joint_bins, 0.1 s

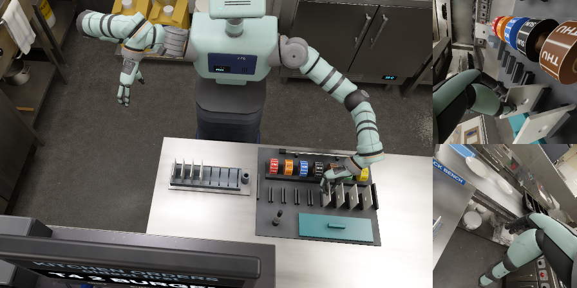R joints 131 95 -75 118 -131 131 -157, 396 -300 363, 0 0 -100, 92 -39 0, 81, tips 13 -10 103, 18 89 104, 3 90 105. L joints 40 64 -8 83 126 -91 -63, 566 372 86, 52 -1 -85, 1 100 0, 1, tips 13 -32 105, 21 -45 106, 6 -46 106. Torso joints 231. Base. Camera 1071 10 1249, -50 -4 -87, -8 100 0

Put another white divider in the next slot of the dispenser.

128 128 128 128 128 128 128 255 128 128 128 128 128 128 128 128 128 128 128 128 128 128 128 128 0 129 124 127 128 130 127 127 129 127 128 128 128 128
